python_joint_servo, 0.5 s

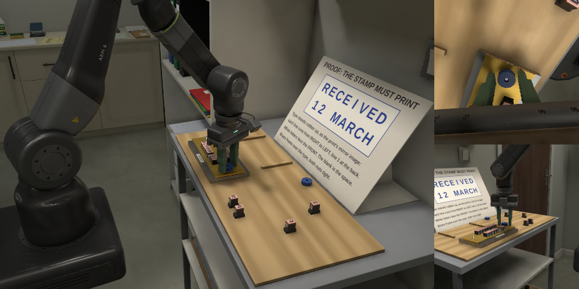R joints -15 38 102 0 41 82, 484 45 47, 0 0 -100, -92 -40 0, 34. Torso joints 485. Base. Camera 108 -727 554, 36 81 -46, 91 -41 0
arm.servo_j([-0.260, 0.657, 1.772, -0.002, 0.713, 1.424])
arm.gripper.move(0.034)
torso.move(0.485)
base.move(0.000, 0.000, 0.000)

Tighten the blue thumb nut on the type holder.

arm.servo_j([-0.260, 0.657, 1.773, -0.003, 0.711, 0.299])
